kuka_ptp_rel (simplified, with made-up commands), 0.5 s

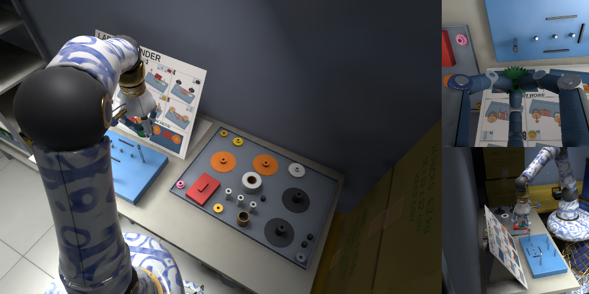R joints 4 17 15 103 -5 61 -22, 483 66 151, 0 -1 -100, 81 59 0, 10, tips 0 -14 132, 12 7 132, -10 6 132. Torso joints 505. Camera -12 -192 756, 61 5 -79, 12 -99 4

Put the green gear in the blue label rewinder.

PTP_REL {A1 -9.45, A2 8.36, A3 2.30, A4 -1.01, A5 -4.54, A6 -6.38, A7 7.78}
GRIP(0.0)
SET_thumb({thumb_x 0.0, thumb_y 2.1, thumb_z -2.0})
SET_index({index_x -3.0, index_y -1.4, index_z -2.0})
SET_middle({middle_x 2.1, middle_y -1.4, middle_z -2.0})
